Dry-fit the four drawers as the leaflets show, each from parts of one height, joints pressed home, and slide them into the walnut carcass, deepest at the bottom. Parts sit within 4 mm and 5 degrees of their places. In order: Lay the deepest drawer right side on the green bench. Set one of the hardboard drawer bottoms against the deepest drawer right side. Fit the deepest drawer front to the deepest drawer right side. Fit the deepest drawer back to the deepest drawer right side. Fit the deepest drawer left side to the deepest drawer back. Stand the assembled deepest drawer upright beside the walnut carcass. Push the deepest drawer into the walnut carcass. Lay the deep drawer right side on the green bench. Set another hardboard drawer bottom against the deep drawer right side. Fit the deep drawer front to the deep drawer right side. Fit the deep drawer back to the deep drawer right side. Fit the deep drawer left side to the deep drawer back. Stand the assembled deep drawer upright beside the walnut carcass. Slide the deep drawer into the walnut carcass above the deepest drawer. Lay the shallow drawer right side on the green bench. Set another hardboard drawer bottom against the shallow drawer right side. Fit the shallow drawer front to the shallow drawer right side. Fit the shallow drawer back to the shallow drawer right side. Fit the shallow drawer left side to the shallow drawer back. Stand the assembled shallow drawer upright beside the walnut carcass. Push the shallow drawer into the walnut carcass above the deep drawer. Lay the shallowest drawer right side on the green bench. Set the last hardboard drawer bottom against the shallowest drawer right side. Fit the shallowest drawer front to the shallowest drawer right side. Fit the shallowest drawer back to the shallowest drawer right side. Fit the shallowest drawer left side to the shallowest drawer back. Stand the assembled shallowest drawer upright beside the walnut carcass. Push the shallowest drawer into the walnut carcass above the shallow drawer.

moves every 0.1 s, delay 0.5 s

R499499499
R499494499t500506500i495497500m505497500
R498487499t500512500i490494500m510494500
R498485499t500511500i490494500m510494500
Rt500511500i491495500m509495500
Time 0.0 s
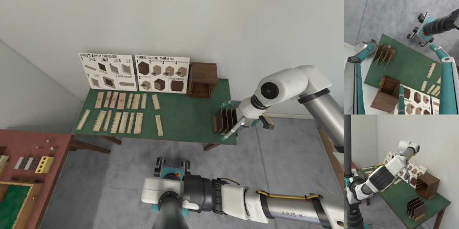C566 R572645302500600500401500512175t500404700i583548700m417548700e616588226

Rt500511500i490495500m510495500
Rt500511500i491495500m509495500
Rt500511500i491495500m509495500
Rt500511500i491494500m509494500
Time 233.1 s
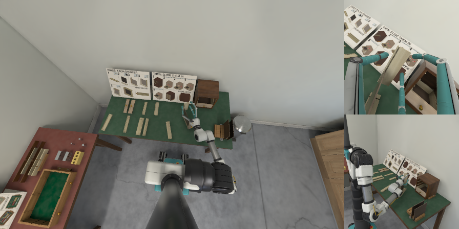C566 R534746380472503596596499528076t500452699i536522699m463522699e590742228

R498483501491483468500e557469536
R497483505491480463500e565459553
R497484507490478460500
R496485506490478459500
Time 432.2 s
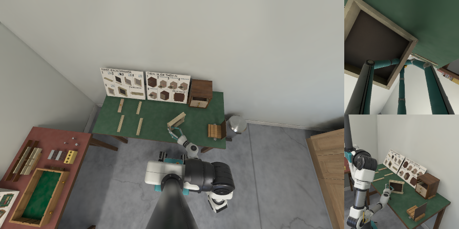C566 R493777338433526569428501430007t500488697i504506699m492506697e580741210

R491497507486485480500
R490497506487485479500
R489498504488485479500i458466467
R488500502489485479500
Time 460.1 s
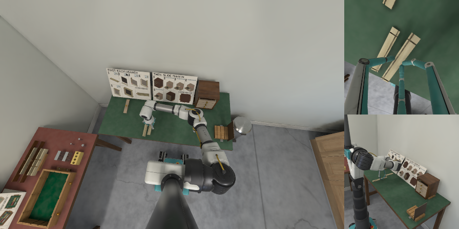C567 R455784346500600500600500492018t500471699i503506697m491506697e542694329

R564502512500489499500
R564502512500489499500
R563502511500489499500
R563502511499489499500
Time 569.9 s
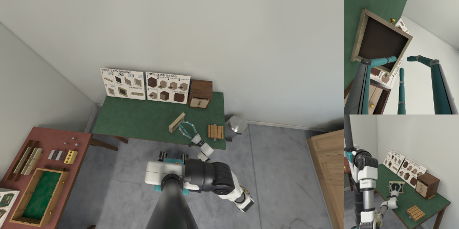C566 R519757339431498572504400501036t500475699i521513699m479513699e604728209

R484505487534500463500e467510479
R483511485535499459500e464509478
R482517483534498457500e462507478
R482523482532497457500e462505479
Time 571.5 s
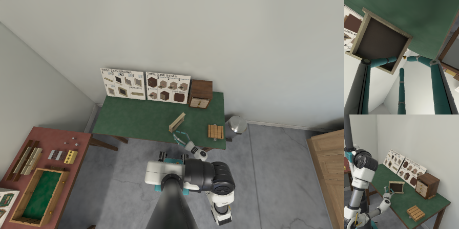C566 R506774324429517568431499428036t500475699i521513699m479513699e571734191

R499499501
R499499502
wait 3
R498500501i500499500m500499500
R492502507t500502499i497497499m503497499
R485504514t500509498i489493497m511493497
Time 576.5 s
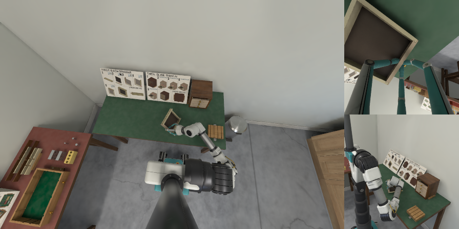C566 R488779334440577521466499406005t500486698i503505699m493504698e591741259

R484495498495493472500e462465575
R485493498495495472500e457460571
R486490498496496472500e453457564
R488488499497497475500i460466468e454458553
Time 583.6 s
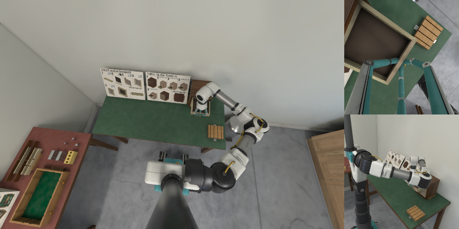C567 R559748359512599495491496401005t500485698i503503699m493502698e618675306

hold
R501499508500499500500
R503498517500498500500
R504498526
R503498529
R502499528i466462471m536474476
R501498524
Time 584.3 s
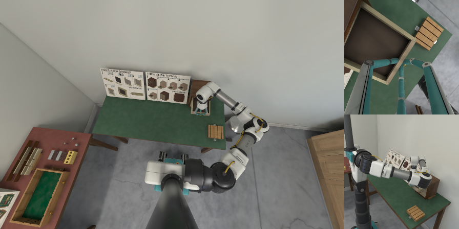C567 R560748360513599495491496400005t500485698i503503699m493502698e618675306

R500498516
hold
hold
R499498499
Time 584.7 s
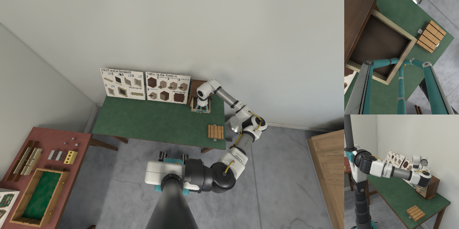C567 R561748368512599494492495400005t500485698i503503699m493502698e614675310

hold
hold
R499499499500500500500t500534485i469468476m531478480
Rt500515495i487487492m514490493
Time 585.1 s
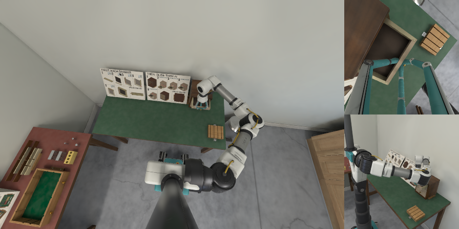C567 R562748373512599494492495400005t500484698i503502699m493502698e613674311

Rt500499500i501500500m499500500
Rt500499500i501500500m499500500
Rt500499500i502501500m498501500
Rt500498500i502501500m498501500
Rt500496500i505502500m495503500
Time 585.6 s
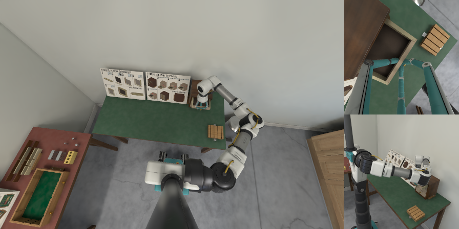C567 R562748374512599494492495400006t500484698i503503699m493502698e613674312

Rt500493500i513507500m489507501
Rt500495501i518509501m487509502
Rt500499501i517507501m487509503
Rt500502501i505502500m488509503
Rt500503500i498499500m494506501
R498498499t500503500i496498500m503499500
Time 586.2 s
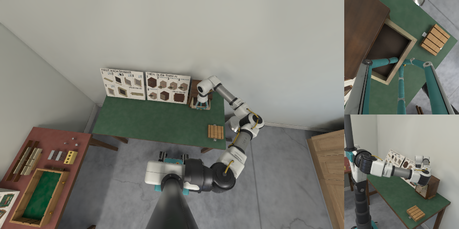C567 R562748374512599495492496400012t500479698i505505698m491504697e613674311

R499490499i497498500m505497499
R498480499500499500500m505497499
R495477495504492498500
R492481489509482496500m501499500
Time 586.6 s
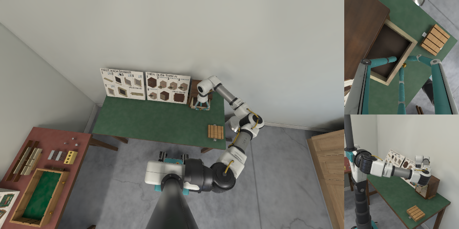C567 R562748374512599495492496400038t500477699i522513699m476514700e613674312

R489488484514472493500
R487494481517466492500
R485499481518463491500
R486503482518463492500
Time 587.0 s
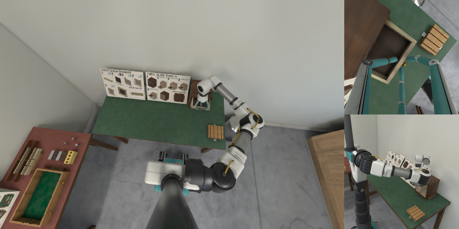C567 R562745374512599495493496400030t500479699i519511699m481511699e613672311

R486507485517466492500e520498478
R487512490515470493500e518499480
R488517494513473494500e514503482
R489519497512474495500
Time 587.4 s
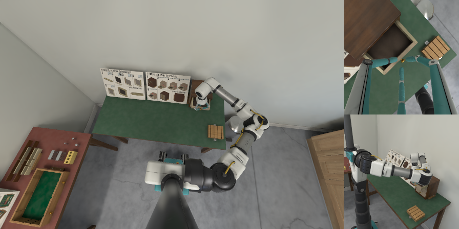C567 R559741370518597516525511404030t500479699i519510699m482511699e619670307

R491518503511477495500
R493515511509481496500
R497510522506488497500
R500505532
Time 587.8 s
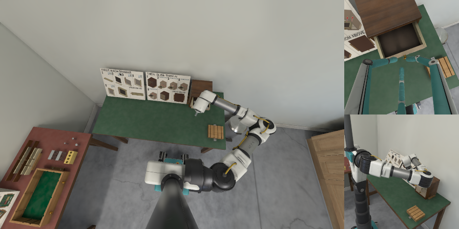C566 R555744368516590542561524425030t500479699i519510699m482511699e624670301

R503501539
R503499540501499500500t500499500
R503498538
R503498536
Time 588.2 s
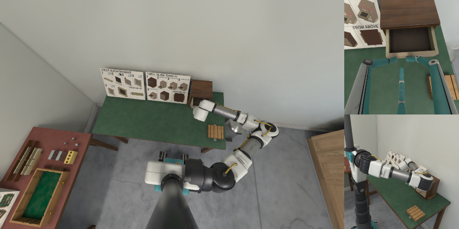C566 R551749371508583555579528446029t500480699i518511699m482511699e626672298

R502499529e494498508
R501499522e496497506
R500499513
hold
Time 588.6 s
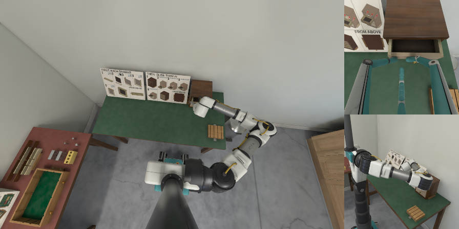C567 R552750384507582557581528449029t500479699i518511699m482511699e623673301

R499498501i501500501
Rt500499501
hold
Rt500498501
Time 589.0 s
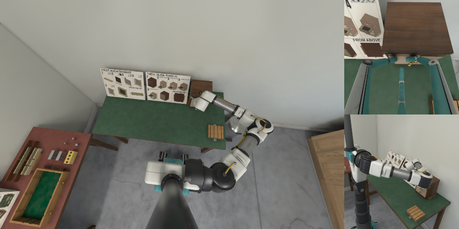C567 R554750393506582557581528450029t500479699i518511699m482511699e621672304

R499498497i502498500
R498497488
R497495479t500497501
R496495474t500499500
R497495477t500501500i499501500
R498497485
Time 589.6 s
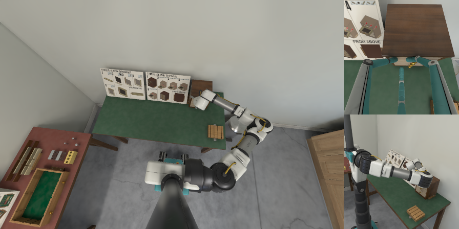C566 R553750394506582557582529450029t500480699i518511700m482511699e621672304

hold
hold
hold
R497493486t500499499i501501499m499500500
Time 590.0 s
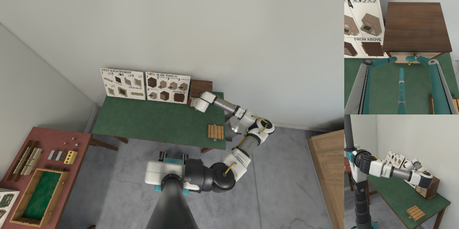C567 R553749388506582557581529450031t500478700i519510700m482511699e623672301

R495487473t500493499i506503499m494503500
R493480457t500488500i510506500m490506500
R493476448t500485500i513508500m487508500
R492474443499500500500t500487500i512507500m488507500e514488483
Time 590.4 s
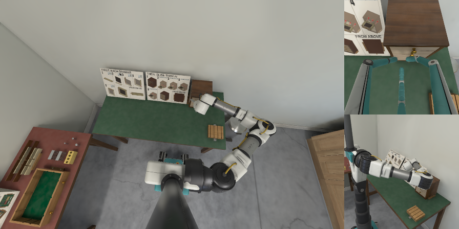C567 R553749386506582557582529450030t500479700i518511700m482511699e624672301

R492475444e513487485
R493478451m497502500
R494483461
R496489476
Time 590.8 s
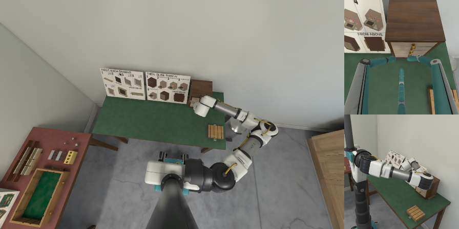C567 R551745376506582557581529450049t500469699i526515699m474515699e627670297

hold
hold
hold
hold
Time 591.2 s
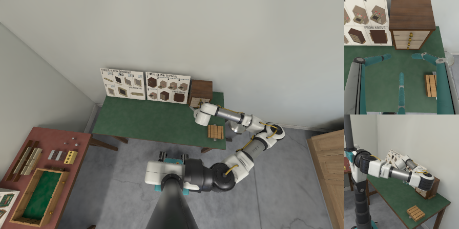C566 R549737359506582557581529450070t500459699i536521699m464521699e630666294

hold
hold
hold
hold
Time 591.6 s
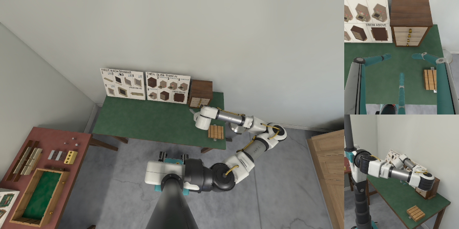C566 R549735354506582557581529450070t500459699i536521699m464521699e630666294

hold
hold
hold
hold
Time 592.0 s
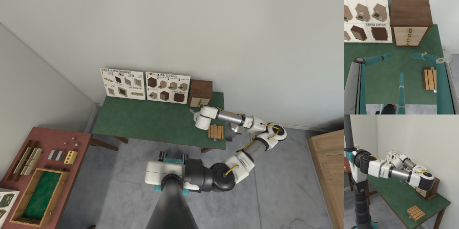C566 R549735355506582556581528449070t500459699i536521699m464521699e630666294

hold
hold
hold
hold
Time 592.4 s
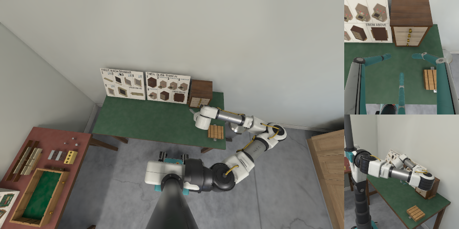C566 R549735355506582556581528449070t500459699i536521699m464521699e630666294

done
